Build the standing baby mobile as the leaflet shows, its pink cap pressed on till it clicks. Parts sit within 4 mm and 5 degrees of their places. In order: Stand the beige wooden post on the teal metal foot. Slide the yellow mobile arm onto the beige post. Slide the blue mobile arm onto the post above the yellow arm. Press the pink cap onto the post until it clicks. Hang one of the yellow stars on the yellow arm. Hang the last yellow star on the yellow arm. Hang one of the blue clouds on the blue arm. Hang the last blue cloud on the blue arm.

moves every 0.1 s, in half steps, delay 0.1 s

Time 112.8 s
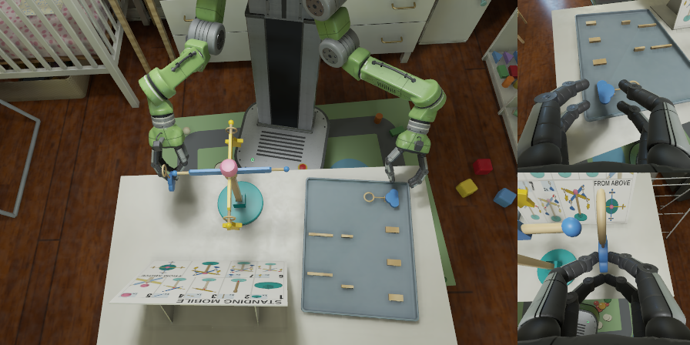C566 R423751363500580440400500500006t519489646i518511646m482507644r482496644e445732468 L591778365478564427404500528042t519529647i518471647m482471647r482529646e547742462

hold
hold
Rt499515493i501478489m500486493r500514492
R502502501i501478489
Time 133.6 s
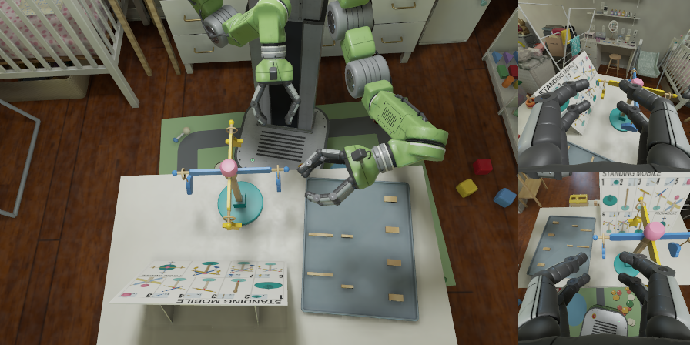C566 R498716384501570429400500498046t518469646i518531646m482530646r482470646e459724471 L516702333407531480477495597042t519529647i518471647m482471647r482529647e558716414

hold
hold
hold
hold
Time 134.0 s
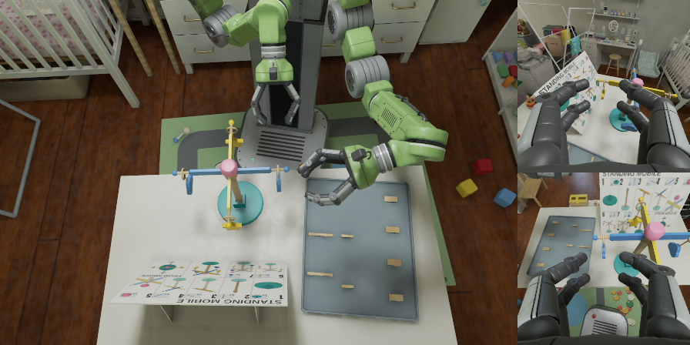C566 R498716384501570429400500498046t518469646i518531646m482530646r482470646e459724471 L516702333407531480477495597042t519529647i518471647m482471647r482529647e558716414

done
